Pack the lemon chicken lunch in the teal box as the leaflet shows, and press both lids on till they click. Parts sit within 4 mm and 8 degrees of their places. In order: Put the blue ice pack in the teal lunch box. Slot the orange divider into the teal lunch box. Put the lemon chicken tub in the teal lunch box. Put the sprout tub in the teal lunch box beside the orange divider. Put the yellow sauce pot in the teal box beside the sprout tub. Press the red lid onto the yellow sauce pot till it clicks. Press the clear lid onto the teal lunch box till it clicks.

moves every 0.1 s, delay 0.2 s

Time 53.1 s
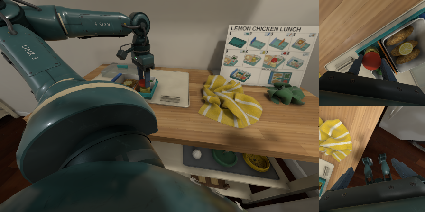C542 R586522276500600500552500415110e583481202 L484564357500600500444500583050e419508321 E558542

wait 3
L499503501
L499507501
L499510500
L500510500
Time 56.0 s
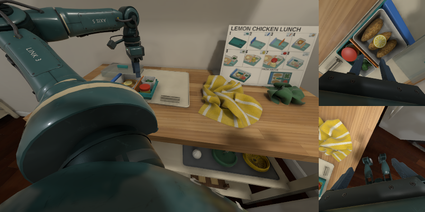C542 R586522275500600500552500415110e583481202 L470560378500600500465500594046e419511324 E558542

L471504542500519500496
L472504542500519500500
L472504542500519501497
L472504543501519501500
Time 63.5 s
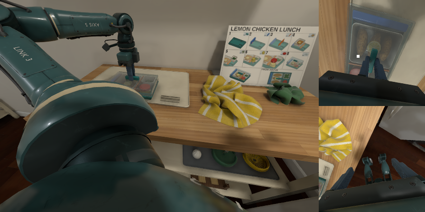C542 R586522275500600500552500415110e583481202 L468564370500600500519500598017e416508317 E558542

hold
L500499501
L500490501
L500479500500500500512
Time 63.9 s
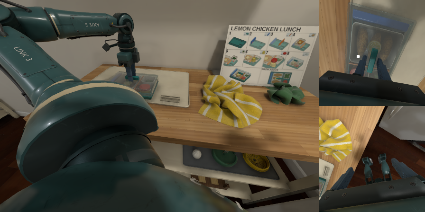C542 R586522275500600500552500415110e583481202 L468564370500600500519500598030e416508317 E558542

L500469497
L501463494500500500524
L502462487
L502465480500500500516
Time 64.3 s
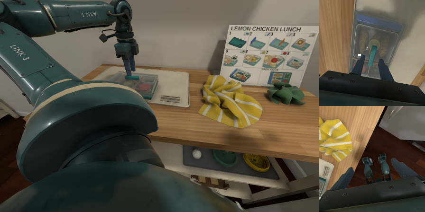C542 R586522275500600500552500415110e583481202 L468552369500600500519500598048e416506316 E558542

L502470476
L502474476500500500507
L502479480
L501485486
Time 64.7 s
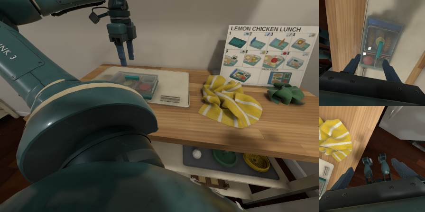C542 R586522275500600500552500415110e583481202 L469538359500600500519500598070e416501310 E558542

L500492492499500500500
hold
hold
hold
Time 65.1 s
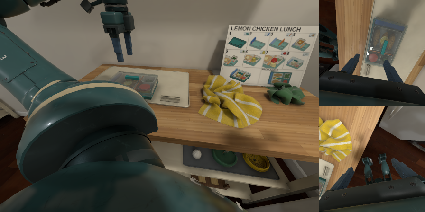C542 R586522275500600500552500415110e583481202 L469534355500600500519500598070e416500308 E558542

hold
hold
hold
hold
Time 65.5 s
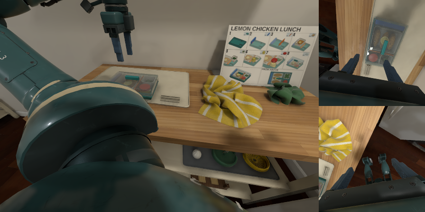C542 R586522275500600500552500415110e583481202 L469534355500600500519500598070e416500308 E558542

hold
hold
hold
hold
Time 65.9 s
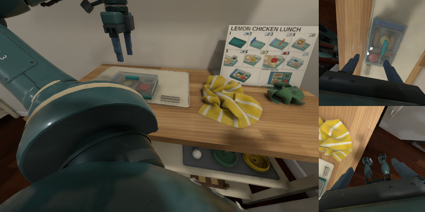C542 R586522275500600500552500415110e583481202 L469534355500600500519500598070e416500308 E558542

done
